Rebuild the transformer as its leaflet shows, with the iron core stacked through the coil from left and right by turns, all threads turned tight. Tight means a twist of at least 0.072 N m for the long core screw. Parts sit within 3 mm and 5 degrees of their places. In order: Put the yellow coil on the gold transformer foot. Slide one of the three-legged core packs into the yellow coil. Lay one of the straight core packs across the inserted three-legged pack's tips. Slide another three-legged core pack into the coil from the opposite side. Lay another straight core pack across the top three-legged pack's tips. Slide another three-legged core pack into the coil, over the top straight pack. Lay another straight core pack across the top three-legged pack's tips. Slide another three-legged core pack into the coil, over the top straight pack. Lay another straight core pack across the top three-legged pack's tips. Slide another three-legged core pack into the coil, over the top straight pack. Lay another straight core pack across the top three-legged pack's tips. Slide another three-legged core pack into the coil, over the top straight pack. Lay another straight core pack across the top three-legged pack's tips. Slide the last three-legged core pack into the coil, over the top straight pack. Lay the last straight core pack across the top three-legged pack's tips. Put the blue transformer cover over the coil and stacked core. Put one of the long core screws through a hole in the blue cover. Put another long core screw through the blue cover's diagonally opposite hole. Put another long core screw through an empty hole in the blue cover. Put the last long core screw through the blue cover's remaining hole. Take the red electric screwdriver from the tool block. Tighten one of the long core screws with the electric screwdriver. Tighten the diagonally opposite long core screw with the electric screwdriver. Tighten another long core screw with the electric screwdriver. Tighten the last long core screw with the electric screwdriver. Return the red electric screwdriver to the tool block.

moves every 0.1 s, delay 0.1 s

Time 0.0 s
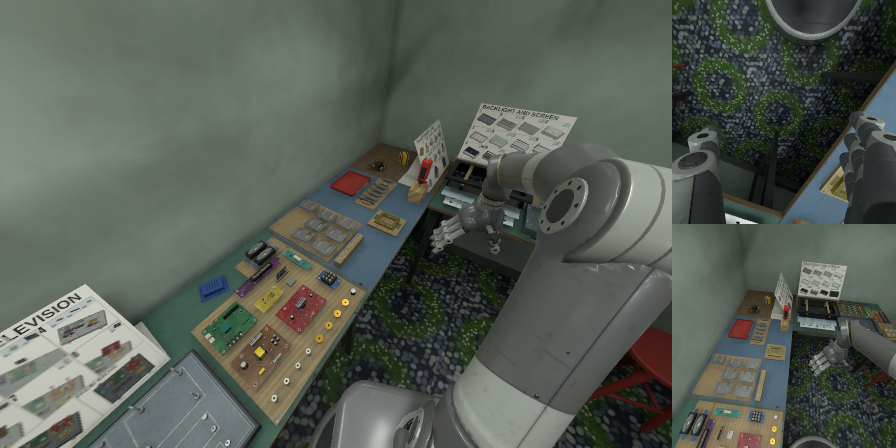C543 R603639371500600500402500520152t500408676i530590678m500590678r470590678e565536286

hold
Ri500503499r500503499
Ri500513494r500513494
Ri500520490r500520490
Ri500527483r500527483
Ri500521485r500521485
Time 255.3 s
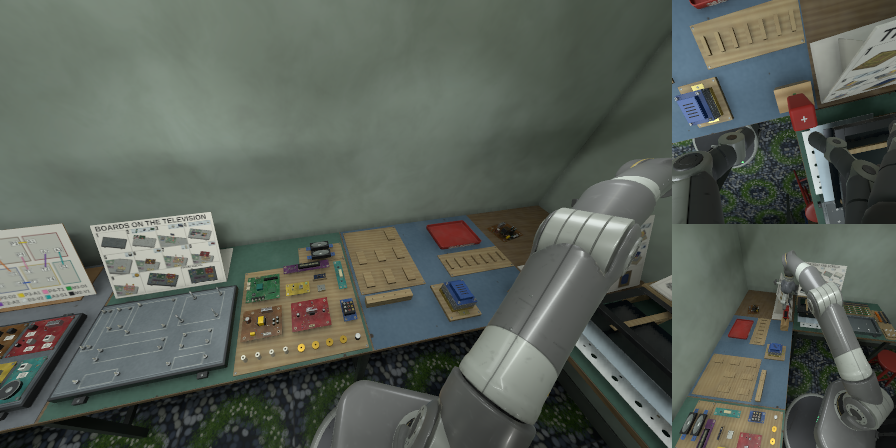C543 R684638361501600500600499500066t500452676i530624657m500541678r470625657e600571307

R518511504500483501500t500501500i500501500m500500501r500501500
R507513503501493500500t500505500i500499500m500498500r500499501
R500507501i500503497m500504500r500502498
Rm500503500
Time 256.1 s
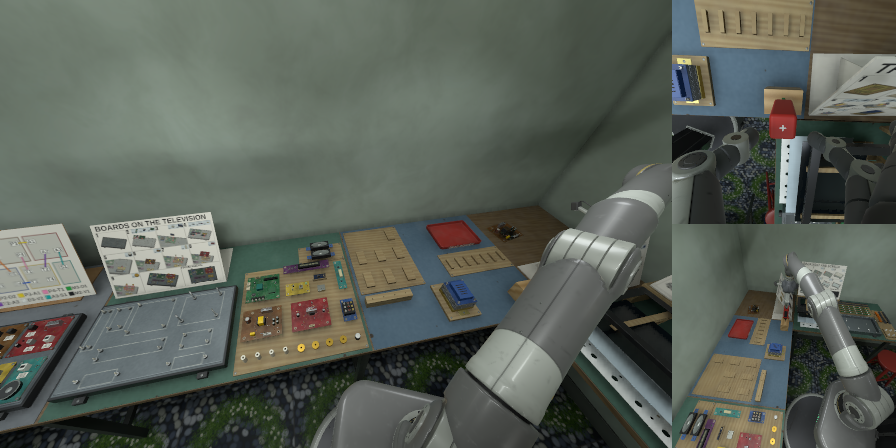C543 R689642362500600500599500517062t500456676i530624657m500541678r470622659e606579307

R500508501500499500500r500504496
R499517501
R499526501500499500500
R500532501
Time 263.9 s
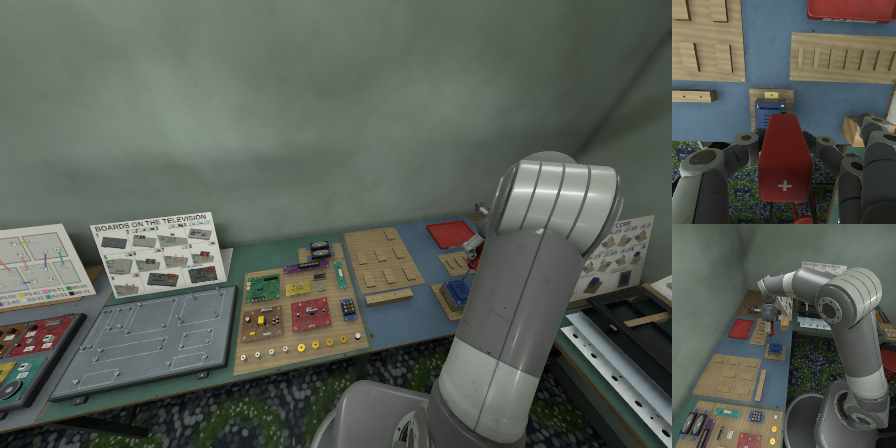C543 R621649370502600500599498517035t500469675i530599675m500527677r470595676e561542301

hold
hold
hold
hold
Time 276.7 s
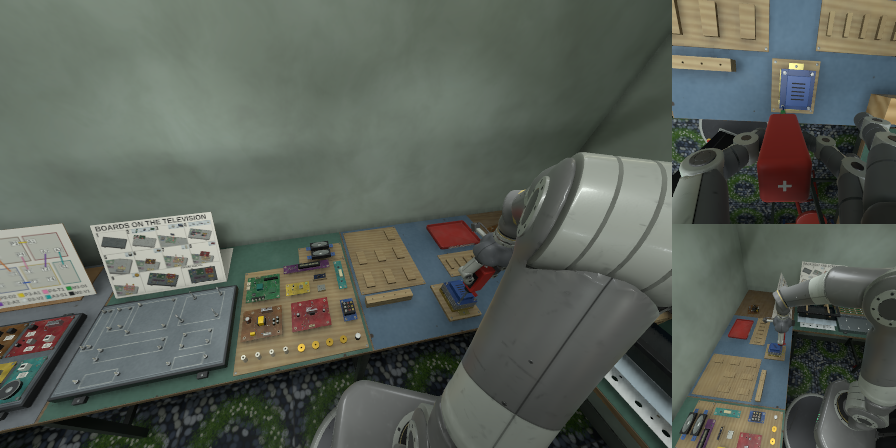C543 R609650348503600501598497519035t500469675i530595676m500527677r470595676e553531282

hold
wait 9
R500503499500502500500
R500501499500500500500
R500501499500499500500
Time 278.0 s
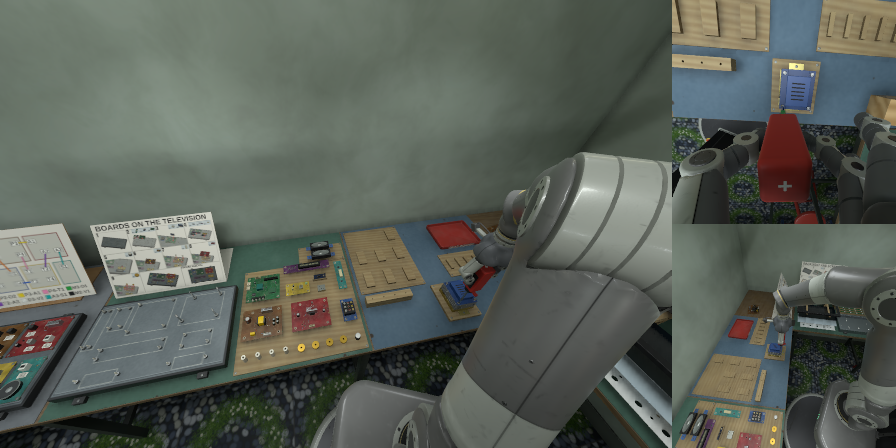C543 R609650348502600501598498521035t500469675i530595676m500527677r470595676e553531281

R500499499500499500500
R500492500
R500485503
R497481515500502500500
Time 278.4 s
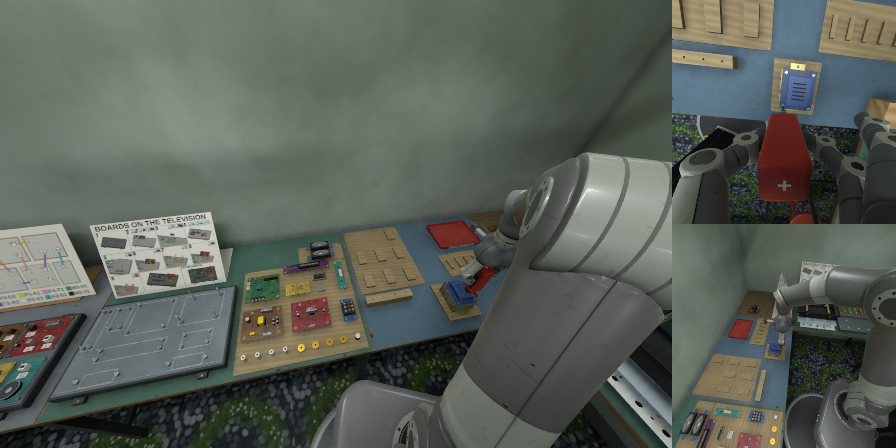C543 R609650347502600500597498523035t500469675i530595676m500527678r470595676e553531280

R494483527500503500500
R493495537499503500500m500462483
R493499540499503500500
R494500529500503500500
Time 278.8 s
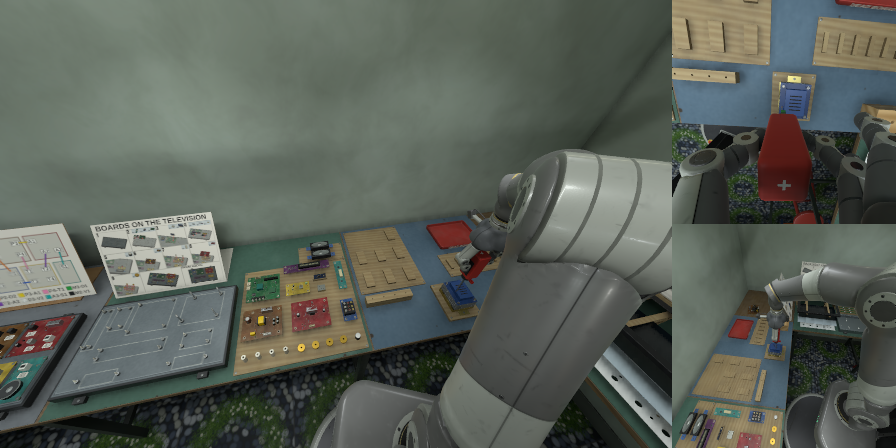C543 R607645360502600500598498519035t500469675i530595676m500527678r470595676e553535289

R497502515
R500501506t500525491m500463483
R500500502
R499499499501500500500
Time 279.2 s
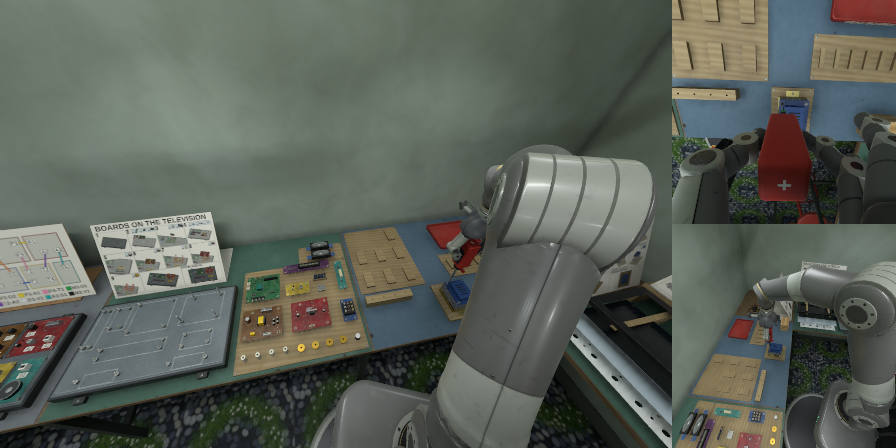C543 R606645367502600500598498517035t500469675i530595676m500527678r470595676e553536292

R500499499
hold
R500503500
R499506500
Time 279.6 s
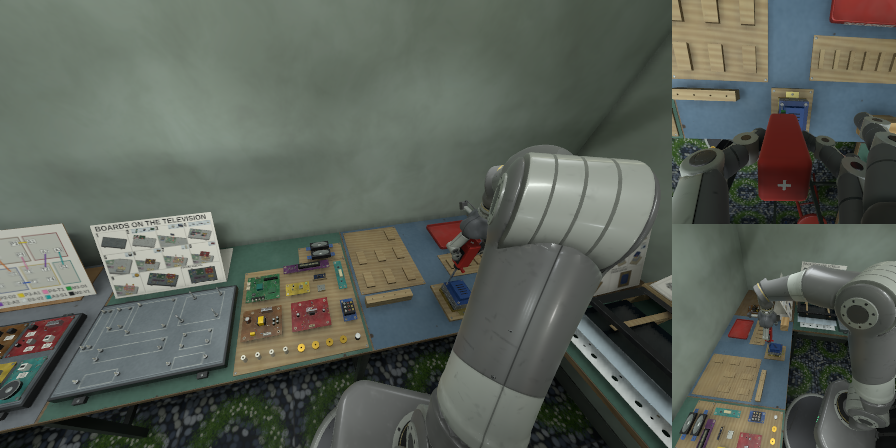C543 R606645367502600501598498517035t500469675i530595676m500527678r470595676e553536292

R499507500
R500507501
R500506500
R500505500
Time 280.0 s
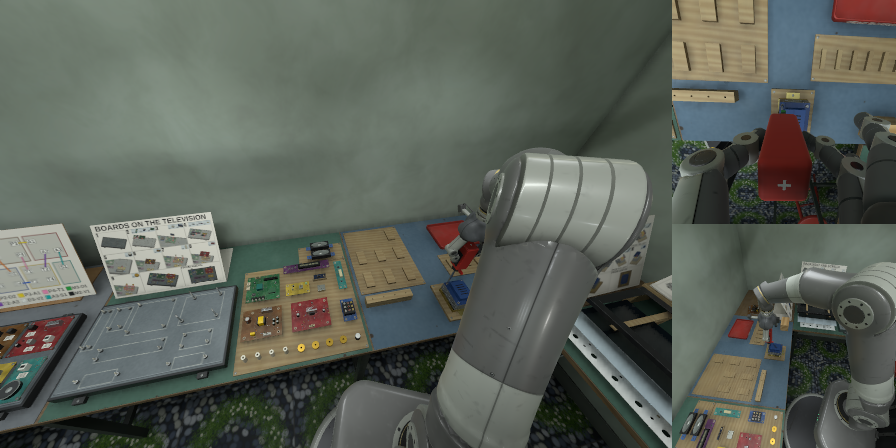C543 R605649367502600500599498517035t500469675i530595676m500527678r470595676e553537294

hold
R500504500500500501500
hold
hold
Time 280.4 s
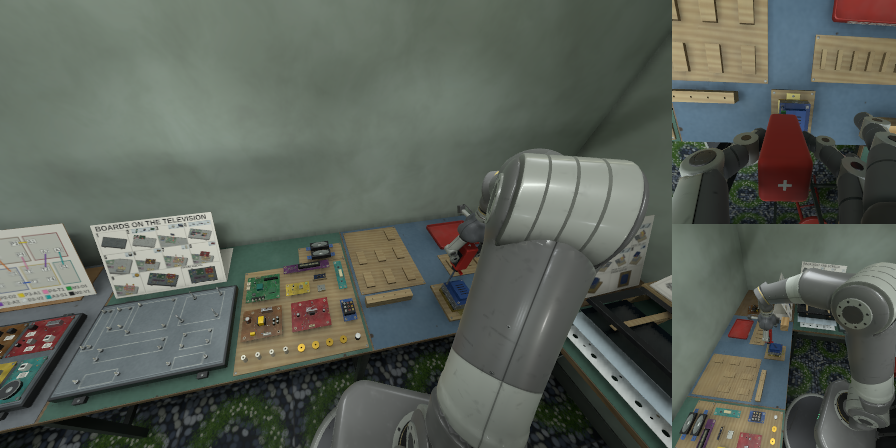C543 R606649368502600501599498517035t500469675i530595676m500527677r470595676e554537294

hold
Rt500525491m500462483
hold
hold
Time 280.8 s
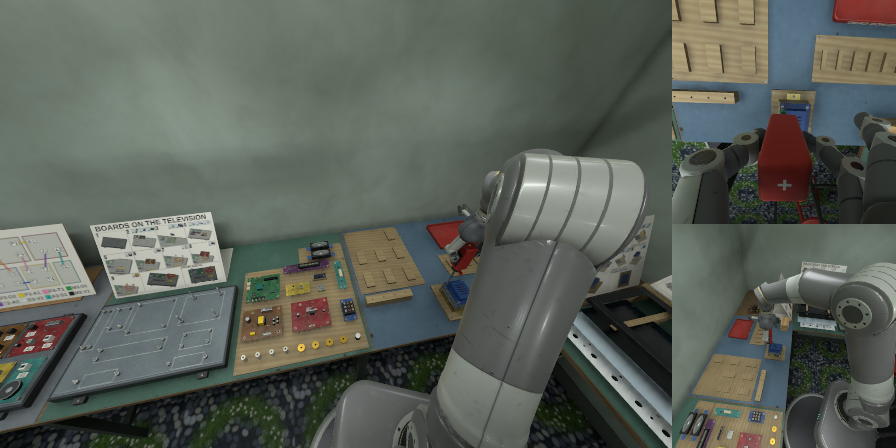C543 R606649368502600501599498517035t500469675i530595676m500527677r470595676e554537294

hold
hold
hold
hold
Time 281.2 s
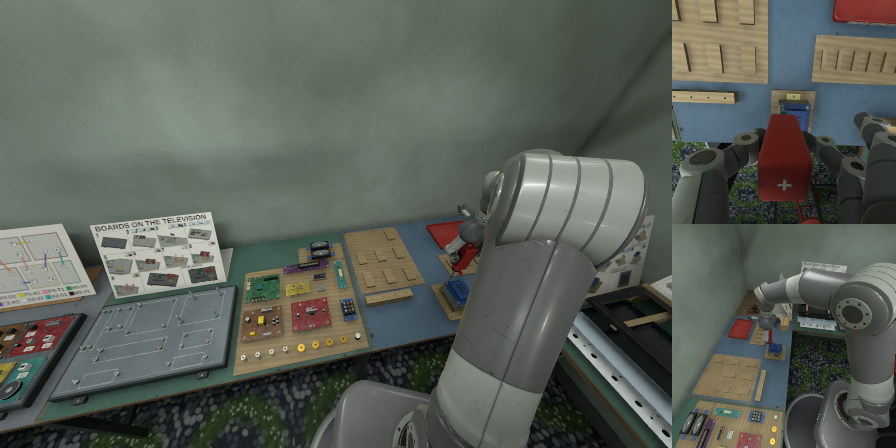C543 R606649368502600501599498517035t500469675i530595676m500527678r470595676e554537294

hold
hold
R500504499
hold
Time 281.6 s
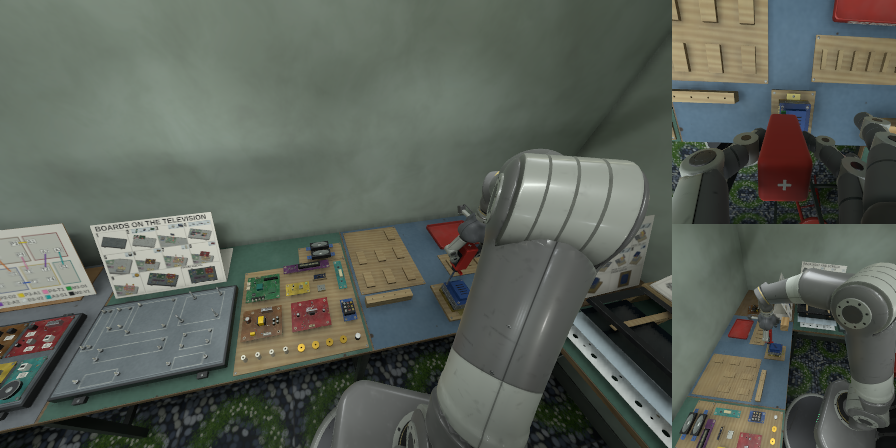C543 R606649368502600501599498517035t500469675i530595676m500527677r470595676e554537294

hold
hold
hold
hold
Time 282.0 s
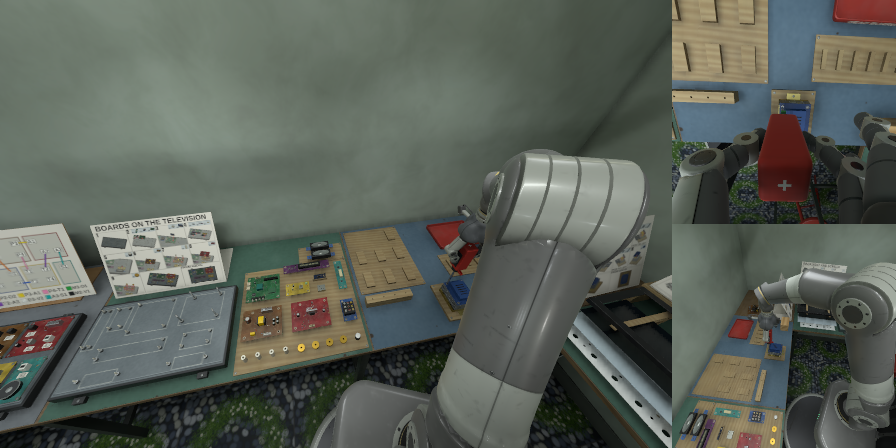C543 R606649368502600501599498517035t500469675i530595676m500527677r470595676e554537294

hold
hold
hold
hold
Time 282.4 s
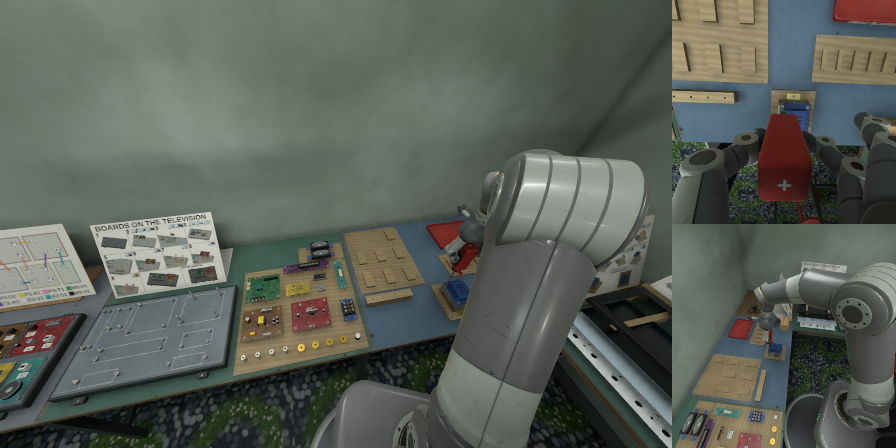C543 R606650368502600501599498517035t500469675i530595676m500527678r470595676e554537294

R499504500
hold
hold
hold
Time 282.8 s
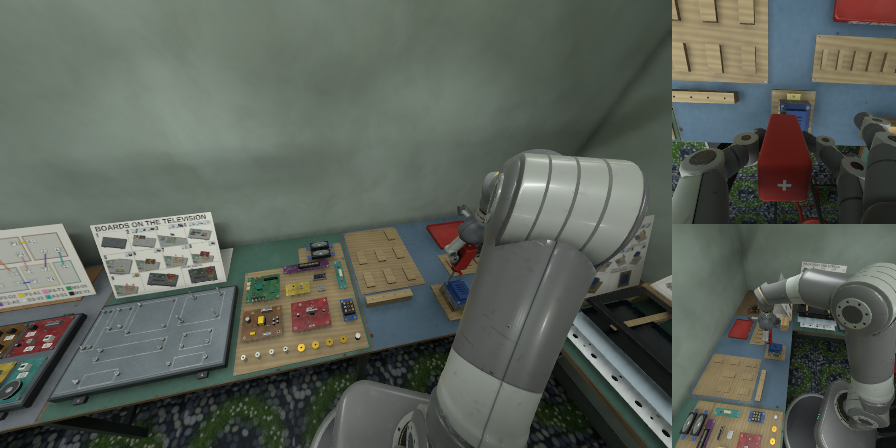C543 R605650368502600501599498517035t500469675i530595676m500527677r470595676e554537294

hold
hold
hold
hold
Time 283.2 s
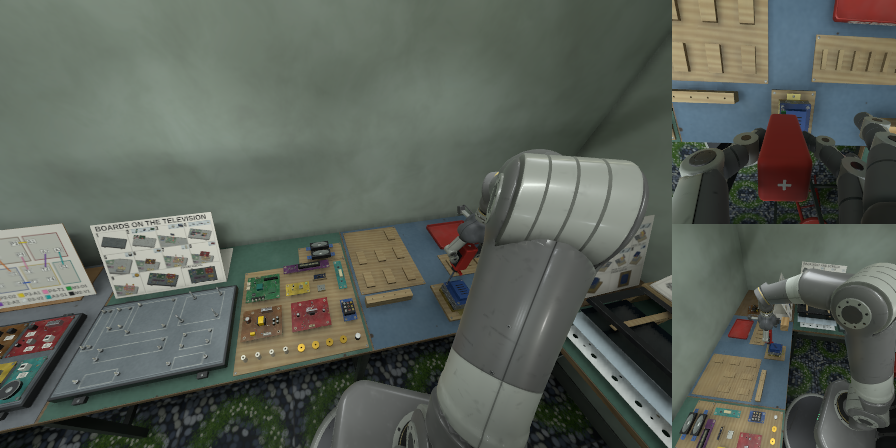C543 R605650368502600501599498517035t500469675i530595676m500527677r470595676e554537294

R500504499
hold
hold
hold
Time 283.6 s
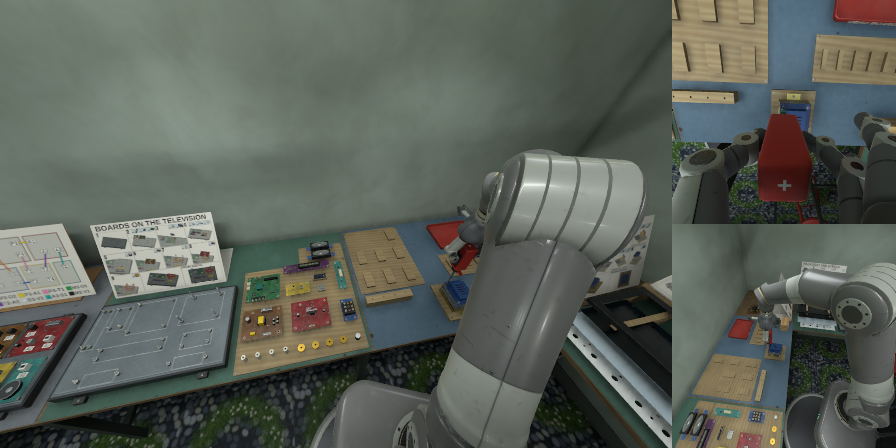C543 R606650368502600501599498517035t500469675i530595676m500527677r470595676e554537294

hold
hold
hold
hold
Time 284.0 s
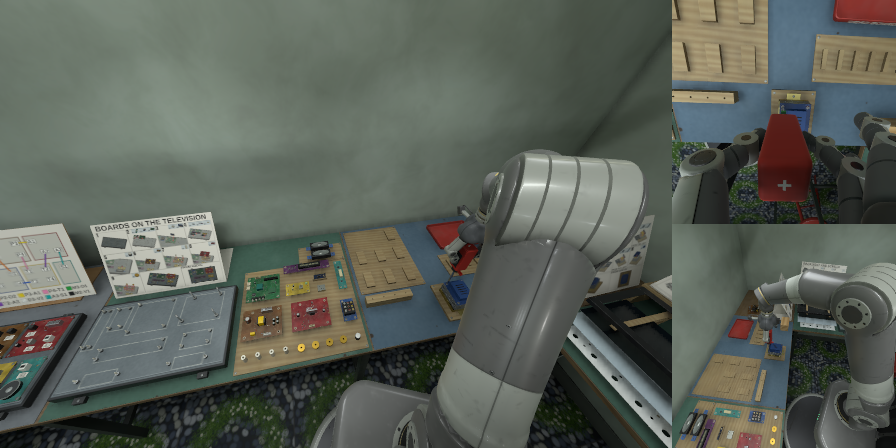C543 R606650367502600501599498517035t500469675i530595676m500527678r470595676e554537294

hold
R500504500
hold
hold
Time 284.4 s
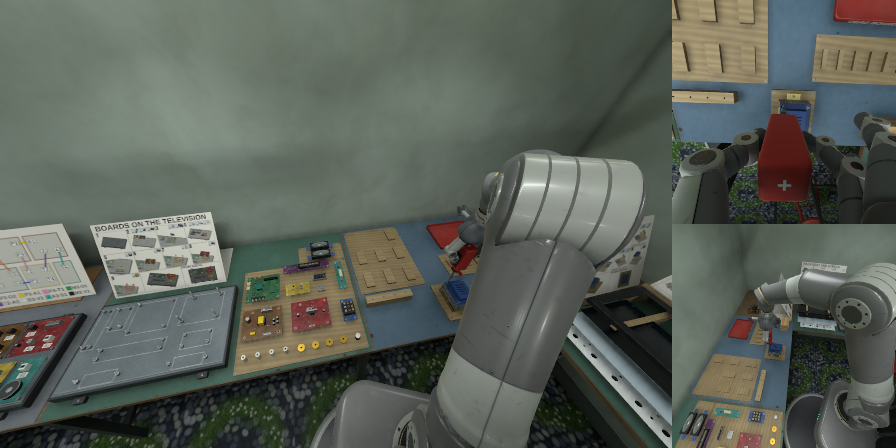C543 R606650368502600501599498517035t500469675i530595676m500527678r470595676e554537294

hold
hold
hold
hold
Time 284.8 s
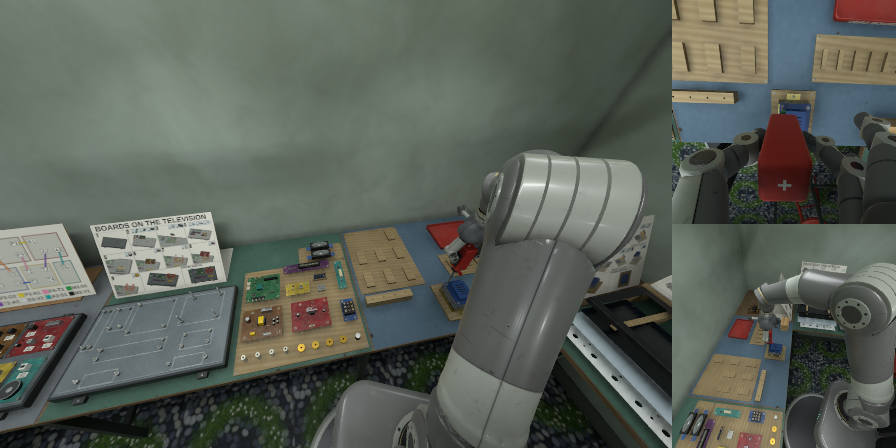C543 R606650368502600501599498517035t500469675i530595676m500527678r470595676e554537294

hold
hold
hold
R499503500
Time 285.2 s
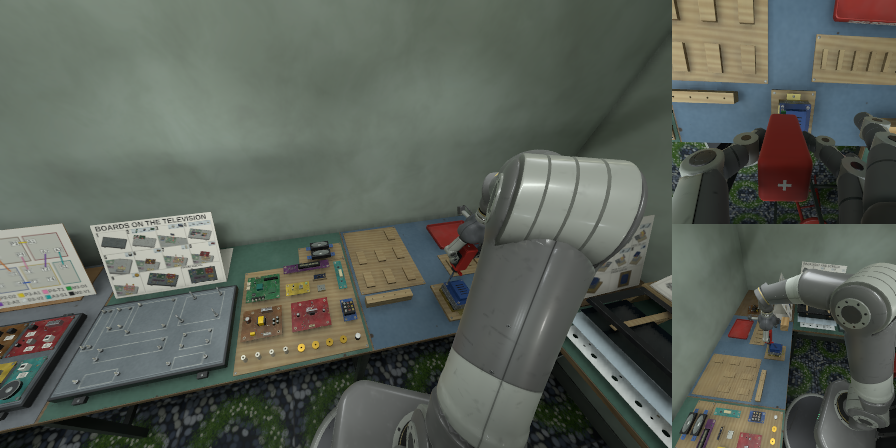C543 R606650368502600501599498517035t500469675i530595676m500527678r470595676e554537294

hold
hold
hold
R500503499500501500500
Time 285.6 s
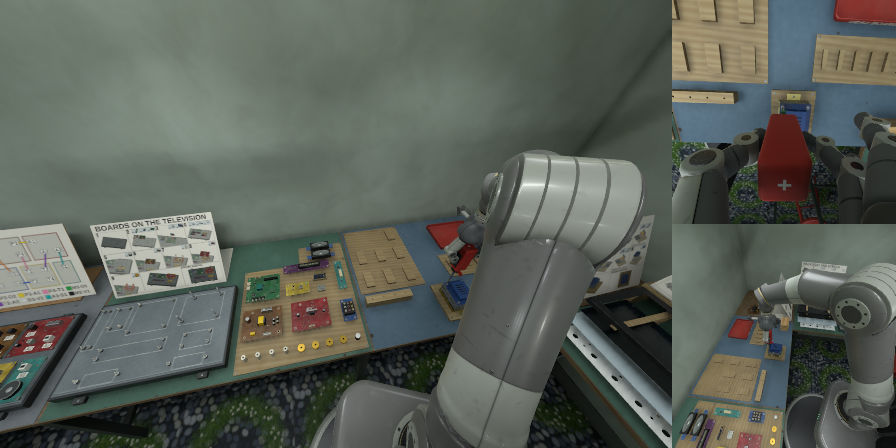C543 R605650368502600501598498517035t500469675i530595676m500527678r470595676e554537294

hold
hold
hold
hold
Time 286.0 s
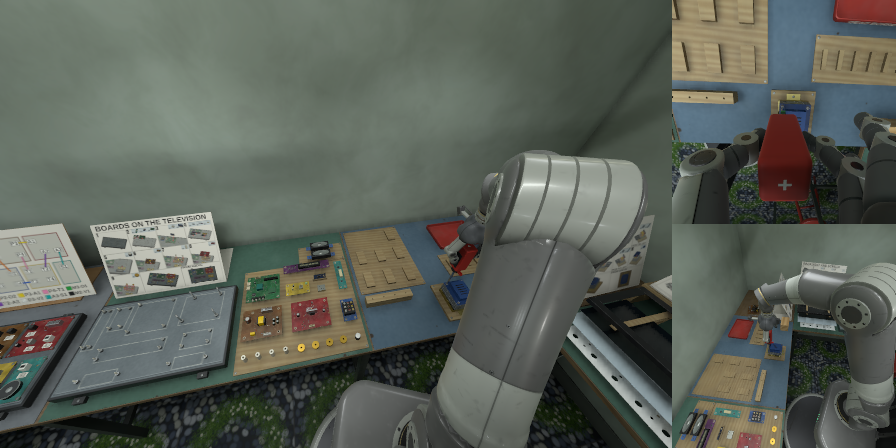C543 R606650368502600501598498517035t500469675i530595676m500527678r470595676e554537294

hold
hold
hold
hold
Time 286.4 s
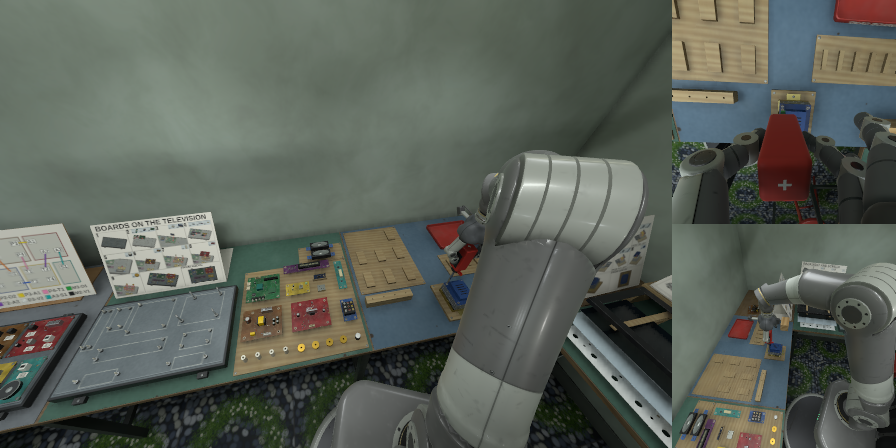C543 R606650368502600501598498518035t500469675i530595676m500527678r470595676e554537294

hold
hold
R500502500500501500500
R500500500500499500500
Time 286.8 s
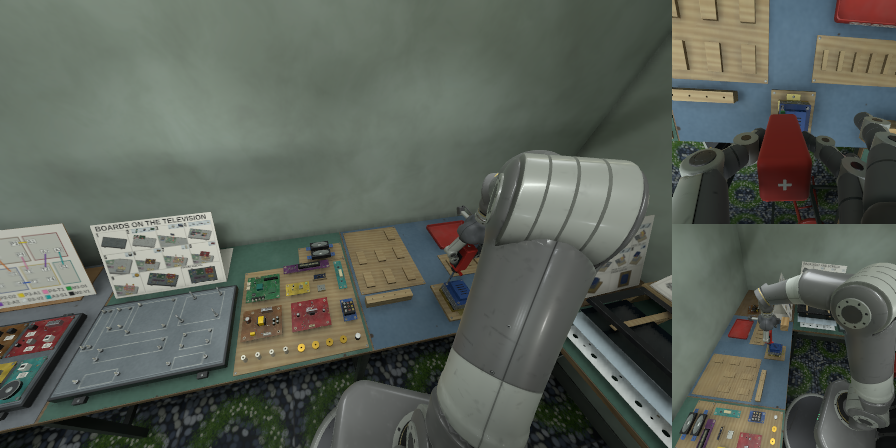C543 R606650368502600501598498520035t500469675i530595676m500527678r470595676e554537294

R500499499500499500500
R500498499500499500500
R499492500
R501486499
